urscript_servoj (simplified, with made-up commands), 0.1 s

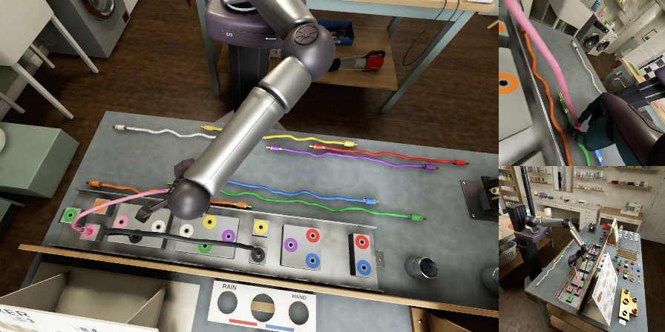R joints -28 92 -72 62 52 93 115, 555 -81 893, -5 8 -100, -83 -55 0, 4, tips 15 33 124, 15 61 126, 6 43 74, -10 40 66, -21 39 60. Torso joints 804. Base. Camera 754 101 1506, -41 -5 -91, -13 99 1
servoj([-0.4837, 1.6120, -1.2537, 1.0805, 0.9041, 1.6202, 2.0123])
rq_move(243)
set_thumb([0.015, 0.033, 0.124])
set_index([0.015, 0.061, 0.126])
set_middle([0.006, 0.043, 0.074])
set_ring([-0.010, 0.040, 0.066])
set_little([-0.021, 0.039, 0.060])
set_torso([0.804])
set_base([0.000, 0.000, 0.0000])

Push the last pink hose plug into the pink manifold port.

rq_move(253)
set_thumb([0.015, 0.038, 0.122])
set_index([0.016, 0.054, 0.123])
set_middle([0.006, 0.043, 0.073])
set_ring([-0.010, 0.040, 0.065])
set_base([0.000, 0.000, 0.0002])
